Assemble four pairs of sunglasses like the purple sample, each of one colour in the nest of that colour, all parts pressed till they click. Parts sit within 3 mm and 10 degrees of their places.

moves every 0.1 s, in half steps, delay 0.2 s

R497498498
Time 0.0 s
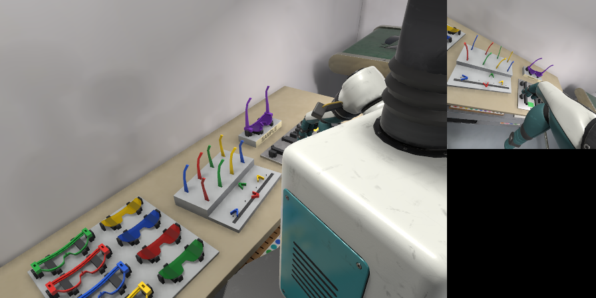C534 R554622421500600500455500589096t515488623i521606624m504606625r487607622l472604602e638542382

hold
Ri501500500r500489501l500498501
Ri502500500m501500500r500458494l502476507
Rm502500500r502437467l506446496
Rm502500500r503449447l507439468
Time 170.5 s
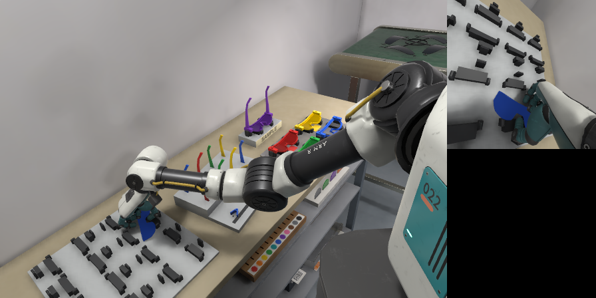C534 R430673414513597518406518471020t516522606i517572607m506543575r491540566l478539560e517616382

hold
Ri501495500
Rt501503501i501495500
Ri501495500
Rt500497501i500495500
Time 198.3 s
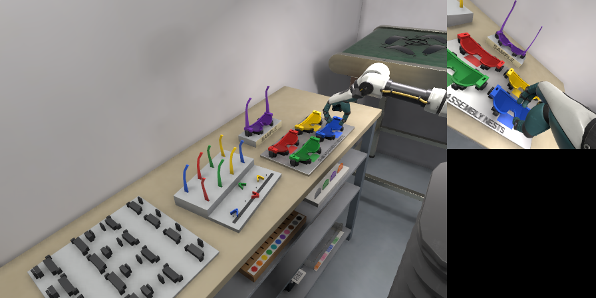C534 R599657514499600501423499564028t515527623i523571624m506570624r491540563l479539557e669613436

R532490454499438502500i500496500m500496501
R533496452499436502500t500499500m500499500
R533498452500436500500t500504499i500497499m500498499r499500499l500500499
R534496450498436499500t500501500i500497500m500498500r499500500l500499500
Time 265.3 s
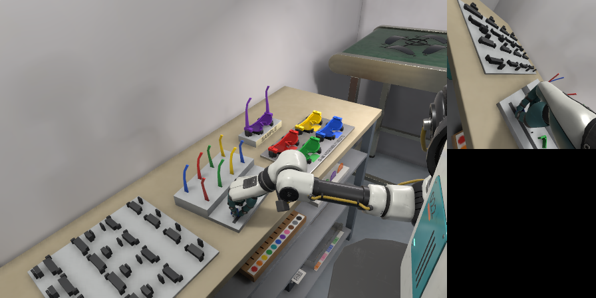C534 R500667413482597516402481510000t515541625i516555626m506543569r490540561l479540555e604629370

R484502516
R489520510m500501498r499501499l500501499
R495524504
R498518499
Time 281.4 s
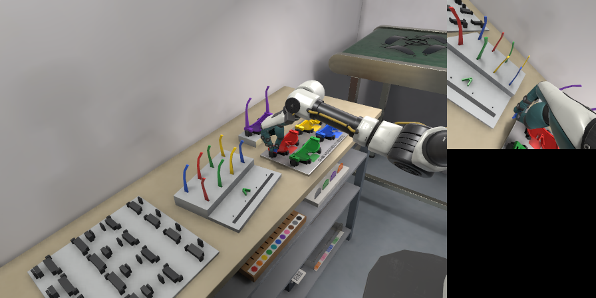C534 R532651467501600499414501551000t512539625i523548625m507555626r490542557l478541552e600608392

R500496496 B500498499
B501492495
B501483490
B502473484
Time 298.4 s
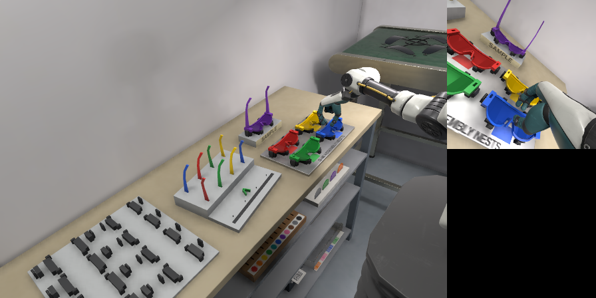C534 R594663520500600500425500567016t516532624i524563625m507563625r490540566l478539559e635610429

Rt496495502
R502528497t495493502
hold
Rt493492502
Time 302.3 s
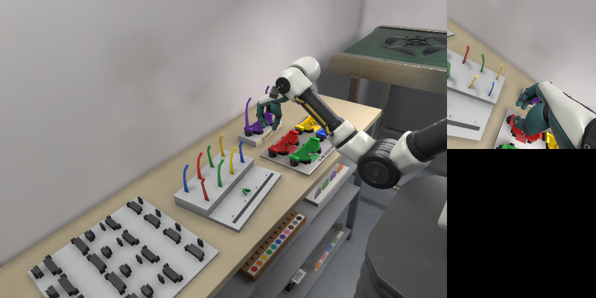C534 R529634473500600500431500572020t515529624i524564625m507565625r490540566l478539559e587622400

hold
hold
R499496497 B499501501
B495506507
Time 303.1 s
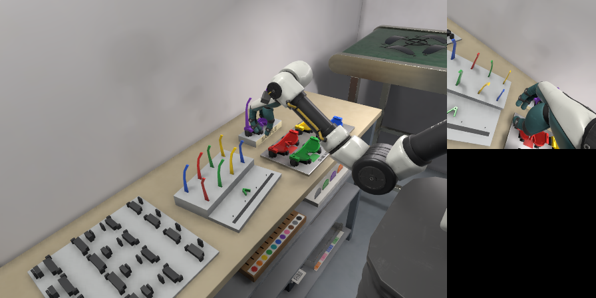C534 R522634466500600499430500571020t515529624i524564625m507565625r490540566l478539559e582622393

B481525528
B489515517
hold
hold
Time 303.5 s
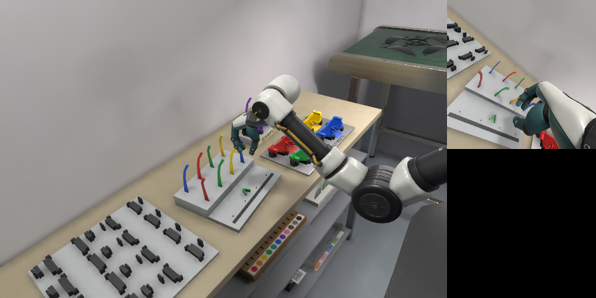C534 R508633439500600501423499564020t515529624i524564625m507565625r490540566l478539559e575622375

hold
hold
hold
hold
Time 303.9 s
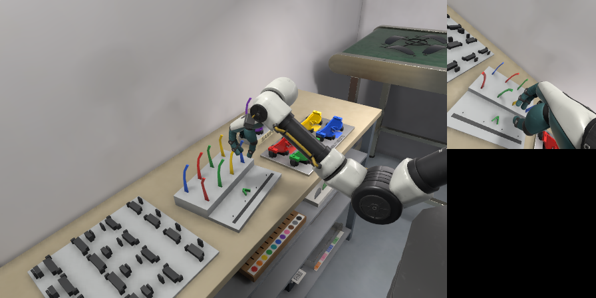C534 R508634440500600500423500563020t515529624i524564625m507565625r490540566l478539559e575622374

hold
hold
hold
hold
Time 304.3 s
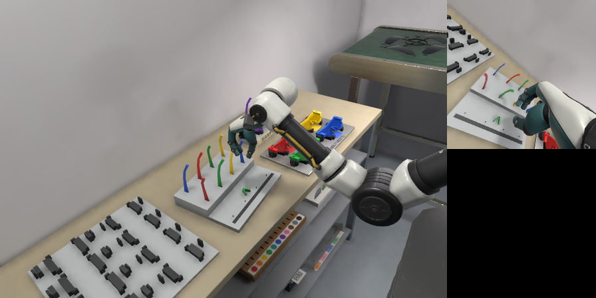C534 R507633438500600500423500563020t515529624i524564625m507565625r490540566l478539559e575622373

hold
hold
hold
hold
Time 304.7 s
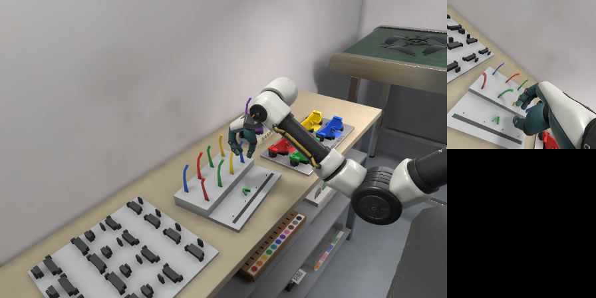C534 R507634439500600500423500563020t515529624i524564625m507565625r490540566l478539559e575622374

hold
R496528500500502500500
R493562500500504500500
R494596499
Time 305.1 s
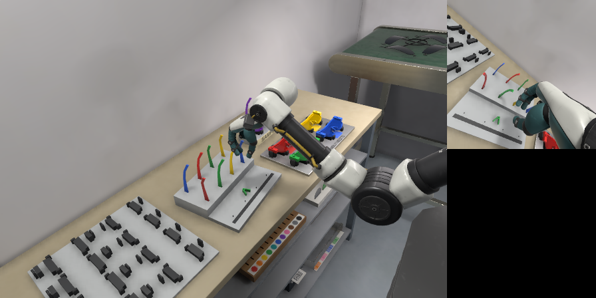C534 R507634439500600500423500563020t515529624i524564625m507565625r490540566l478539559e575622374

R499614497
R502608497
R502590497
R501562498
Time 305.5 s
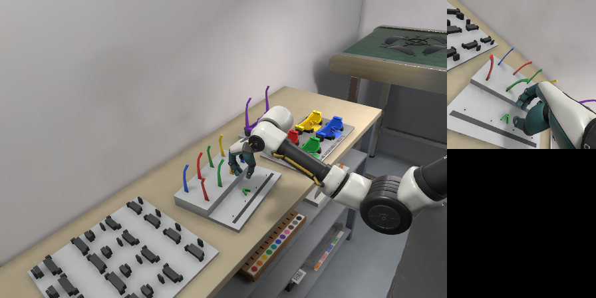C534 R506656439500600499424501565020t515529624i524564625m507565625r490540566l478539559e579626371

R501538498
R499516497
R499502497
Rm500501501
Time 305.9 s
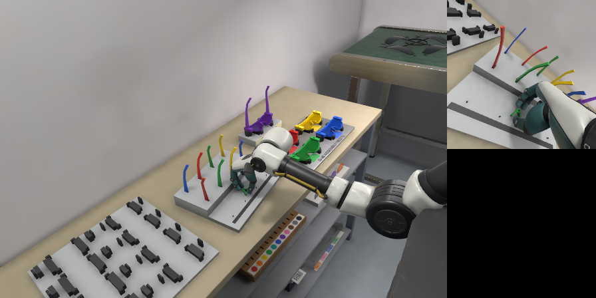C534 R506669439500600500424500565020t515529624i524564625m506563624r490540566l478539559e582628369

hold
Rm500502501
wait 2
Rt500505500i500496500m500496500
hold
Ri500496500m500495500
Rt500505500i500495500m500495500
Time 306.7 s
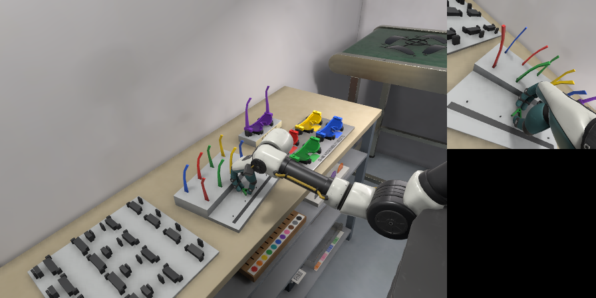C534 R506669439500600500424500565018t515530624i524563625m506563625r490540566l478539559e582628369

Rt500505500m500495500
Rt500505500i500495500m500495500
Rt500506500i500495500m500495500
Rt500507499i500500499m500495500
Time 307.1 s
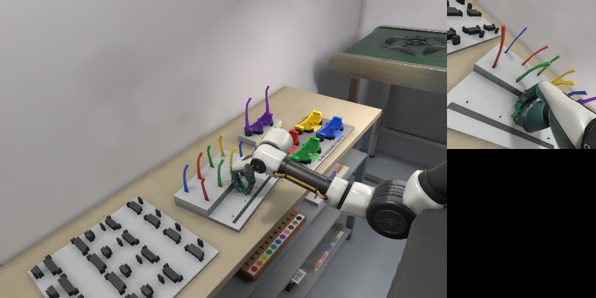C534 R506669439500600500424500565008t515534625i524558625m506556625r490540566l478539559e582628369

Rt500509499i500501500
Rt501508497i499497499m500497498
Rt501510496i499494499m499496497r500500497l501500497
hold
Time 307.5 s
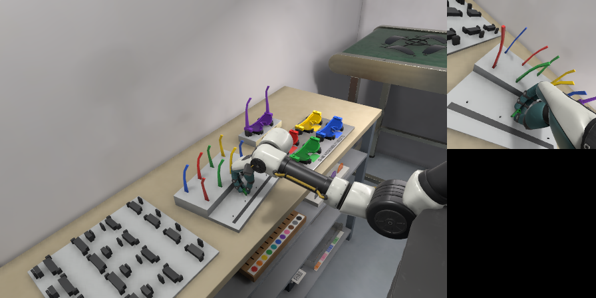C534 R506669439500600500424500565004t515536626i524557625m507553626r490540566l478539559e582628369

Rt501510497i499493498m499495498r500500497
Rr500500497l500500498
R502490497
R502474497r500500497l500500498
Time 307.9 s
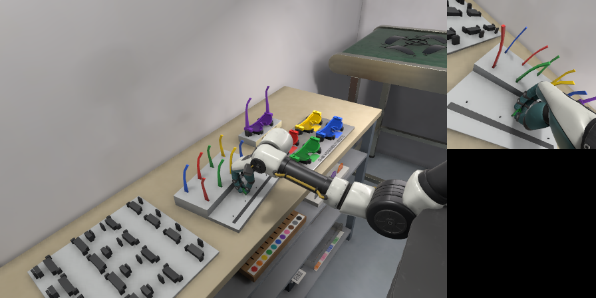C534 R506669439500600500424500565001t515538624i524555626m506553625r490540563l479539557e582628369

R499462497
R498460499r500501498l500501498
R499470497
hold
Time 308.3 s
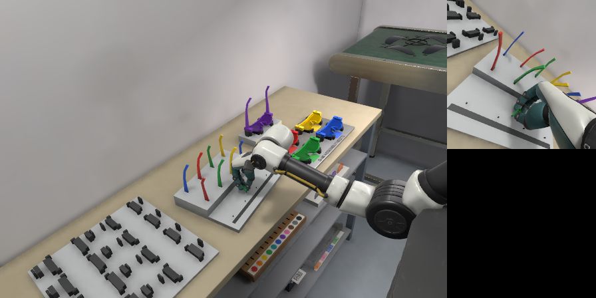C534 R506665439500600500424500565000t515538625i525554626m506552626r491540560l479539554e582628369

Rr499501499l500501499
hold
hold
hold
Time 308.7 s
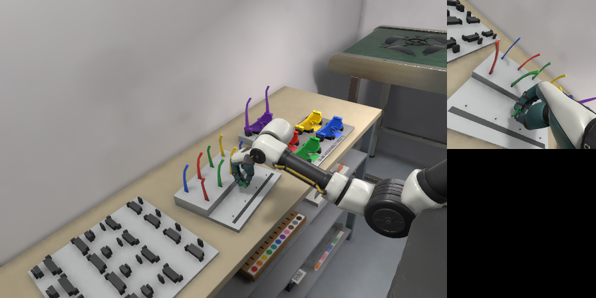C534 R506662439500600500424500565000t515538625i525554626m506552626r490542558l478541552e581627370

R506468501
R514444508
R539444525
R567460544
R589480562
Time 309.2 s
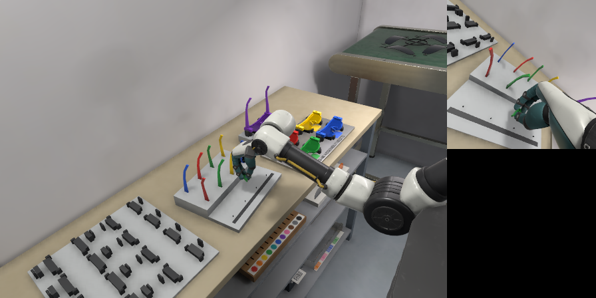C534 R508654441500600500424500565000t515538625i525554626m506552626r490542558l478541552e581627371

R600492571498502499500
R603496573
R603496570
R603496570
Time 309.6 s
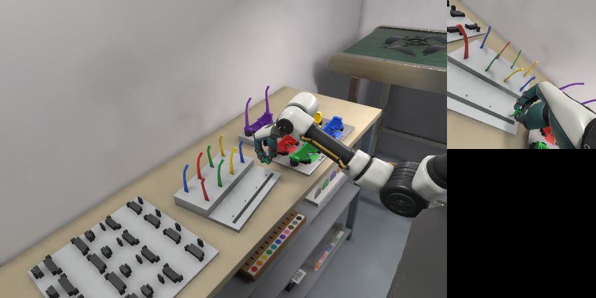C534 R528651455500600500424500565000t515538625i525554626m506552626r490542558l478541552e596628383

R603494570501502498500
R599496568
R594496565498502499500
R576496552
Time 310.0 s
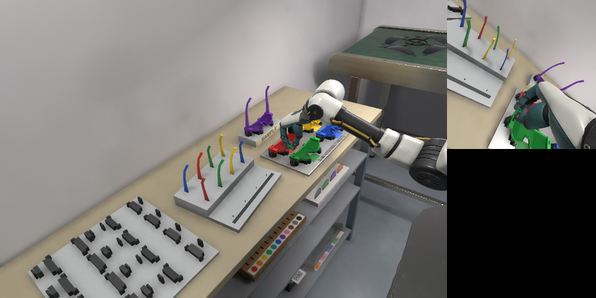C534 R550651471501600500425501566000t515538625i525554626m506552626r490542558l478541552e618624397

R553496536
R525496517
hold
R501496498
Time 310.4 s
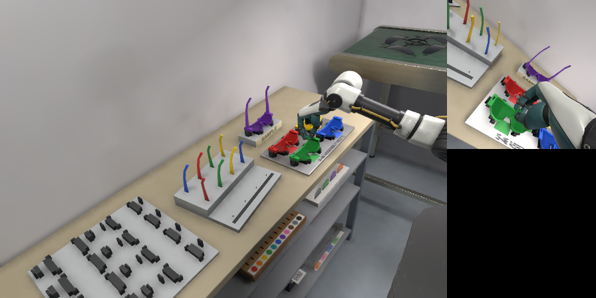C534 R565651481501600498425502566000t515538625i525554626m506552626r490542558l478541552e633615406

hold
hold
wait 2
R503522499503506502500
R504546500505512503500
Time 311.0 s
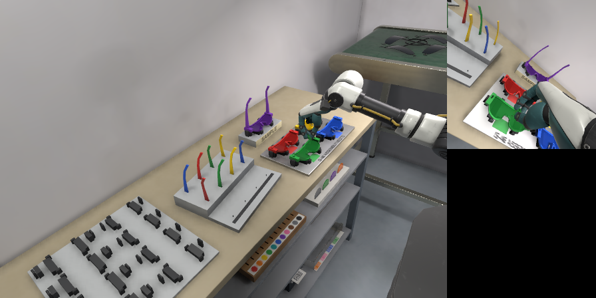C534 R565651482501600499425502566000t515538625i525554626m506552626r490542558l478541552e634615406

R505552499503510502500
R502542497
R499524497
hold
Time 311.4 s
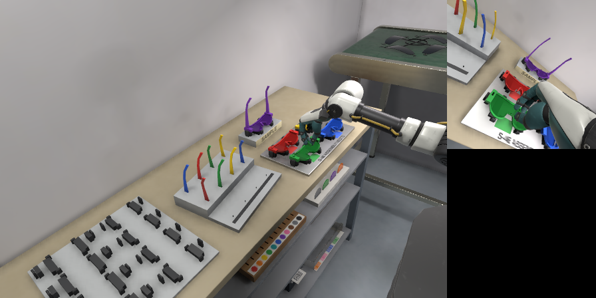C534 R566659482500600501429499571000t515538625i525554626m506552626r490542558l478541552e634618403

hold
hold
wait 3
R499504497
R499510497
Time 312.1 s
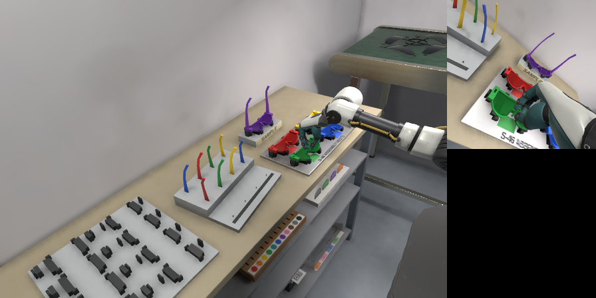C534 R566662482500600501429499571000t515538625i525554626m506552626r490542558l478541552e633619402

R499512497
R499510497
R499506497
hold
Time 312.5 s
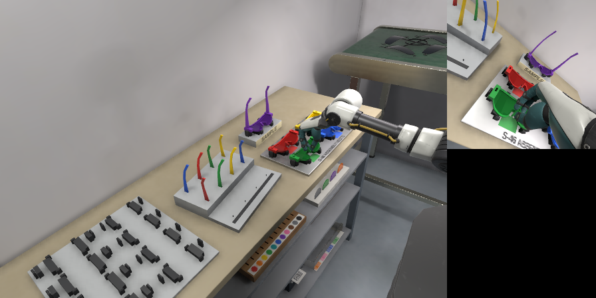C534 R566665482500600501429499571000t515538625i525554626m506552626r490542558l478541552e632620401

hold
Rr500501499
Rt500505498i499498499m500500499r500500501l501499501
Rt500498500i500504500m501506500r500500502l501498503
Rt500493500i501508500m501510500r500498507l501498506
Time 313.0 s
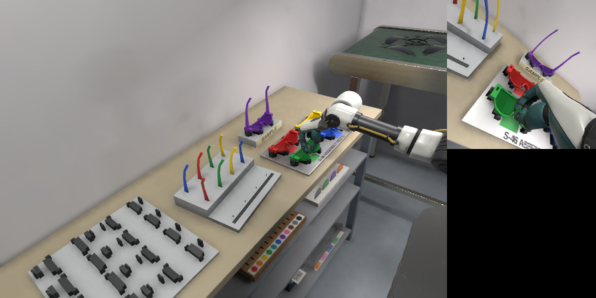C534 R566666482500600501429499571000t515538625i525554626m506552626r490542558l478541552e632620401

Rt500493500i500508500m501510500r500500504
Rt500493500i499506500r500500504l500500504
Rt500495500i499502500m500502500r500500502l500500502
Ri499500500
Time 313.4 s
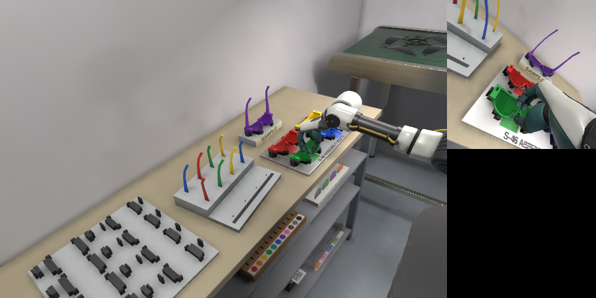C534 R566666482500600501429499571015t515532624i525562626m507562625r490541563l479539558e632620401

Rt500501500r500499501
R500490496r500499501
R500484496
R499476497
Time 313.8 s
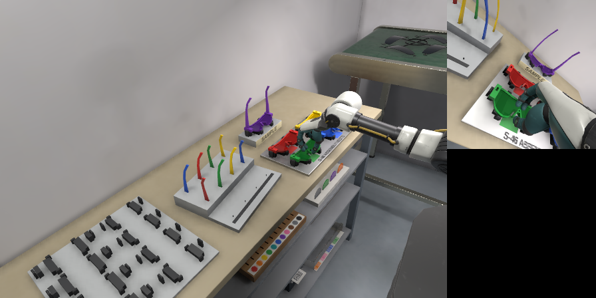C534 R566666482500600501429499571018t515530624i524563626m507563625r490540565l479539559e632620401

R499474497
R499482497
R501492498
hold
